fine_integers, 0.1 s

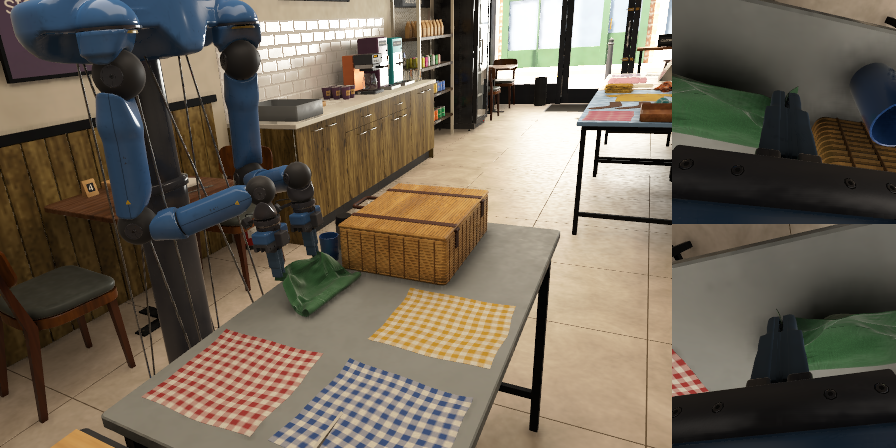R 337 -53 877, 11 0 -99, 1 100 0, 2. L 346 103 876, 11 0 -99, 0 100 0, 2. Base. Camera 1115 -1030 1451, -49 80 -34, 87 49 -7
33708,-5314,87700,108,30299,-18,192,34578,10265,87606,3,30297,40,198,0,0,0

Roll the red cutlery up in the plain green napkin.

34752,-5317,88771,105,30054,-44,0,35614,10254,88576,6,29986,98,358,2,-21,-2
